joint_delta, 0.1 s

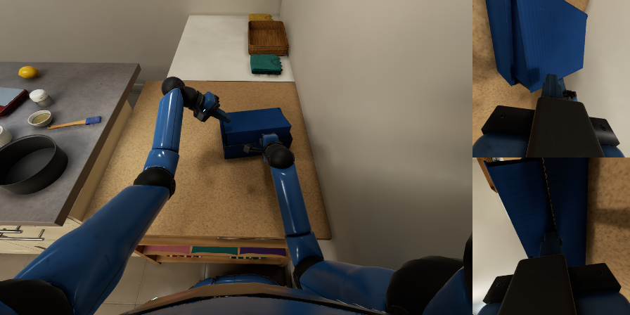R joints -9 6 107 -3 -59 94, 639 -140 108, 81 8 -58, -57 -5 -82, 0. L joints -5 46 63 47 -95 21, 691 3 188, 7 -74 -67, 7 -67 74, 0. Torso joints 636. Base. Head -3 54. Camera 103 -3 752, 58 -3 -81, -5 -100 0

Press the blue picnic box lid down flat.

R500500499500501500500 L472512497475504525500 B500500500
